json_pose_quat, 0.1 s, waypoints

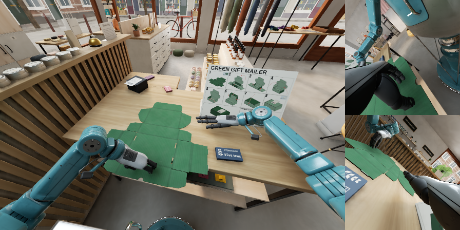R 567 -149 835, 5 36 -93, 16 92 36, 29, tips 56 104 75, 27 144 97, 4 153 102. L 320 157 846, 9 -2 -100, -1 100 -2, 52, tips 15 -13 124, 21 -80 125, 4 -80 125. Base. Head 8 45. Camera 163 11 1327, 70 10 -71, 14 -99 0
{"right": {"position": [0.567, -0.149, 0.835], "rotation": [0.012, 0.082, 0.979, 0.184], "gripper": 0.029, "thumb": [0.056, 0.104, 0.075], "index": [0.027, 0.144, 0.097], "middle": [0.004, 0.153, 0.102]}, "left": {"position": [0.320, 0.157, 0.846], "rotation": [0.044, -0.006, 0.999, -0.008], "gripper": 0.052, "thumb": [0.015, -0.013, 0.124], "index": [0.021, -0.080, 0.125], "middle": [0.004, -0.080, 0.125]}, "base": [0.000, 0.000, 0.000], "head": [0.139, 0.784]}

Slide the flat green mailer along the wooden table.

{"right": {"position": [0.568, -0.149, 0.795], "rotation": [0.013, 0.082, 0.979, 0.184], "gripper": 0.030, "thumb": [0.055, 0.104, 0.075], "index": [0.027, 0.143, 0.098], "middle": [0.004, 0.152, 0.103]}, "left": {"position": [0.320, 0.157, 0.829], "index": [0.022, -0.079, 0.125]}, "head": [0.134, 0.787]}
